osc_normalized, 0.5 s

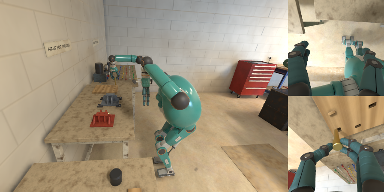R 592 -401 129, -9 -23 -97, 94 -34 0, 14, tips 0 -14 144, 12 18 146, -12 16 146. L 335 306 224, 0 0 -100, 0 -100 0, 126, tips 0 75 145, 12 -74 147, -12 -74 147. Base. Camera 443 1100 619, -12 -90 -43, -99 10 5

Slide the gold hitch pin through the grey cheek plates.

[0.000, 0.000, 0.000, 0.000, 0.000, 0.000, 0.99, 0.000, 0.000, 0.000, 0.000, 0.000, 0.000, 0.000, 0.000, 0.000, 0.000, 0.000, 0.000, 0.000, 0.000, 0.000, -1.00, 0.000, 0.000, 0.000, 0.000, 0.000, 0.000, 0.000, 0.000, 0.000, -0.126, 0.262, 0.002]
